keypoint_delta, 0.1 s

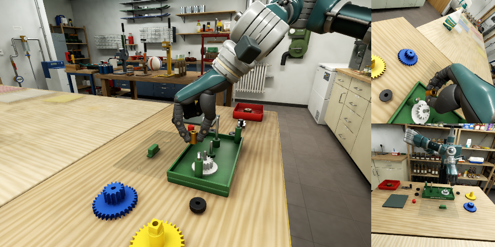R 15 174 365, -1 100 -1, -97 -1 24, 9, tips 15 33 124, 24 57 125, 6 58 125, -10 41 59, -21 40 53. Base. Camera 290, 0 37 93, 100 1 0

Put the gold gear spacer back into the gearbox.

R521508521494500502513501501t501512496i499495498m500494497r500501498l500501498 B500500500
